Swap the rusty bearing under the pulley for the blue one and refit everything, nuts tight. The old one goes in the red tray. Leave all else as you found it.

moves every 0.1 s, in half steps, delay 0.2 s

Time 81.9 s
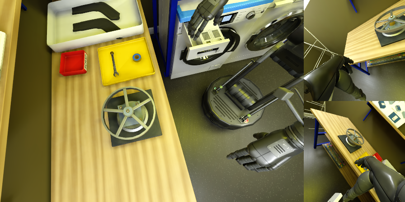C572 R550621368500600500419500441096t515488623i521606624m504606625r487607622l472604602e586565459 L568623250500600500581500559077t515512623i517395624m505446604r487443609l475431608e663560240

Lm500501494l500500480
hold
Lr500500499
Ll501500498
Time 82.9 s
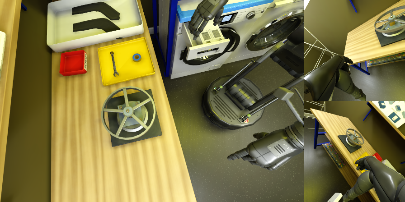C572 R550621368500600500419500441086t515488623i518605624m504573619r488582621l473592608e586565459 L568623250500600500581500559072t515512623i515395624m506456575r490460566l479461560e663560240

Rm500499490r501498482l501496474
Rm500499497
Rr500500495l500500496
Rr500500498l500501497
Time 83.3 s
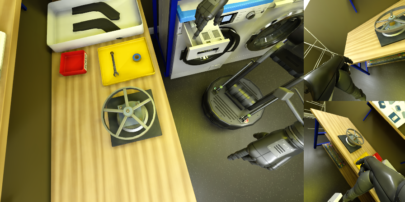C572 R550621368500600500419500441072t515488623i515605624m506544576r490540571l478538564e586565459 L568623250500600500581500559072t515512623i515395624m506456575r490460566l479461560e663560240

Rl500501497
hold
hold
hold
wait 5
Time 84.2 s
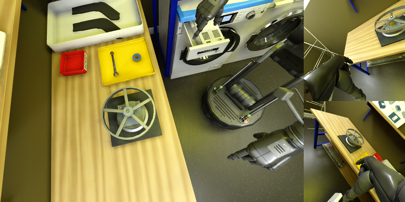C572 R550621368500600500419500441072t515488623i515605624m506543575r490540566l478539560e586565459 L568623250500600500581500559072t515512623i515395624m506456575r490460566l479461560e663560240

L509500508498504501500t500496501i500509502
L515502516500510503500t500491502i500515502
L521504529500516503500t500489501i500516497
L526506538498520504500t500488500i500511492e519498489
L534508549498526507500t500490495i501510484e522500486
L536510555498530507500t500490489i501510486e526502485
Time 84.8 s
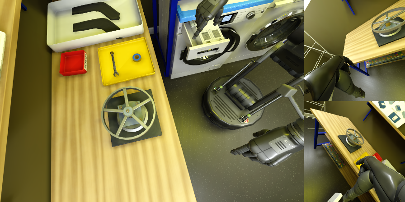C572 R550621368500600500419500441072t515488623i515605624m506543575r490540566l478539560e586565459 L569624252499600500583501555059t515506625i515407626m506456575r490460566l479461560e665561238

L538512554498530507500t500489483i501510491e524506489
L532508546498526504500t500490487i501510498
L525504534498518504500t501488493i501511500
L518504524500512503500t501489498i500505500
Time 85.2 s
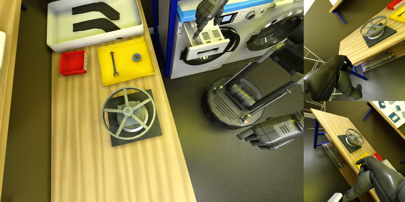C572 R550621368500600500419500441072t515488623i515605624m506543575r490540566l478539560e586564459 L576626264494600498593506537033t516488614i516424608m506456575r490460566l479461560e669561236

L510502513t502489499i501505500
L504500502500502500500i501504500
Lt500495500
Lt499502499i500504498m500500499r500500499
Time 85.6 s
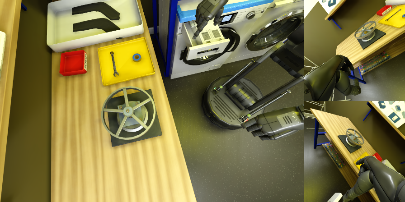C572 R550621368500600500419500441072t515488623i515605624m506543575r490540566l478539560e586564459 L579627269492600498596508528016t517476607i517433608m506457575r490460566l479461560e672562234

Lt500491495i502514493m500500497r500500497l500499498
Lt500499500i499500500m501500500r501500500l501500500
Lt501495498i501503499m501500500r501500500l501500500
L504496499t500503502i498493503m500500502r500500501l500500501
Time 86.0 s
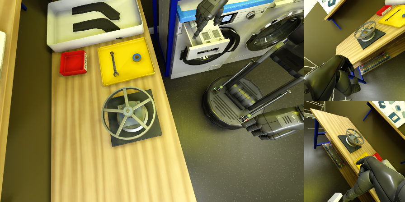C572 R550621368500600500419500441072t515488623i515605624m506543575r490540566l478539560e586564459 L579627269492600498596508527009t517471606i518438607m506457574r490460566l479461560e671562235

Li499495502
hold
hold
hold
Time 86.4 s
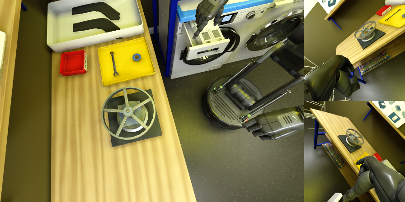C572 R550621368500600500419500441072t515488623i515605624m506543575r490540566l478539560e586564459 L580627269492600498596508527006t517468606i518438607m506457574r490460566l479461559e672562234

hold
R506498495498502497500
R513500490494504492500
R521500485490506487500
R527502480486508481500 L503498498
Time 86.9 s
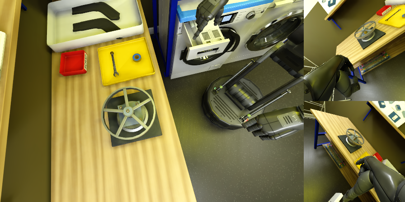C572 R550621367502600499419501442072t515488623i515605624m506543575r490540566l478539560e586564459 L580627269492600498596508527007t517469606i518436608m506457574r490460566l479461560e672562234

R535500474480510473500
R543498468475514466500
R550494463473518460500
R555490460471520454500
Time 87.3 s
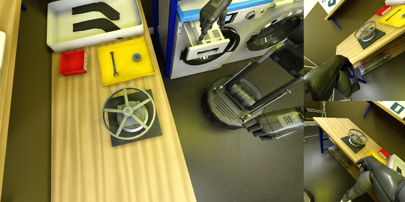C572 R556621362517598488416507447072t515488623i515605624m506543575r490540566l478539560e586564459 L580627269492600498596508527007t517469606i518436608m506457574r490460566l479461560e672562234

R558484454468524447500
R558476450465530439500
R555466450464534432500
R551456448464538427500
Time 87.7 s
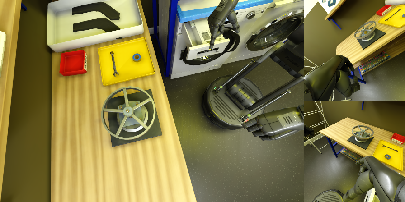C572 R568619353543583464414526456072t515488623i515605624m506543575r490540566l478539560e585564459 L580627269492600498596508527007t517469606i518436608m506457574r490460566l479461560e672562234

R541448447464542422500
R532442449465546416500
R517438453467550408500
R502434456469552404500
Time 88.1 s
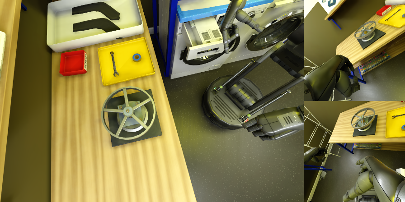C572 R578608341561541433426559469072t515488623i515605624m506543575r490540566l478539560e585565458 L580627269492600498596508527007t517469606i518436608m506457574r490460566l479461560e672562234

R486436461471554397500
R472442469474554395500
R458452477476558391500
R445464483477558388500
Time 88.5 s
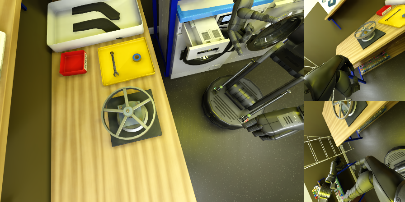C572 R576594332540487409469591473072t515488623i515605624m506543575r490540566l478539560e584565458 L580627269492600498596508527007t517469606i518436608m506457574r490460566l479461560e672562234

R437478492478558387500
R432488496478562382500
R432498498478562379500
R437512502477564378500
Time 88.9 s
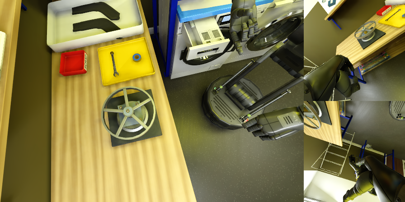C572 R561587329480463409528587459072t515488623i515605624m506543575r490540566l478539560e583566457 L580627269492600498596508527007t517469606i518436608m506457574r490460566l479461560e672562234

R446528508477562378500
R458542514476562381500e486504488
R470552520477562385500e489502488
R484560522479562391500e488504487
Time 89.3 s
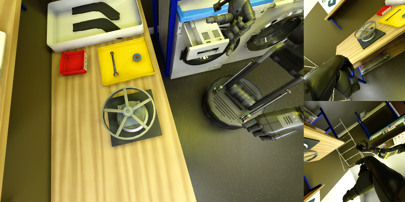C572 R546592331423495436558537428072t515488623i515605624m506543575r490540566l478539560e581567454 L580627269492600498596508527007t517469606i518436608m506457574r490460566l479461560e672562234

R498566524481560394500e490510487
R509566526483560400500
R519562526487558408500
R528560524490556416500
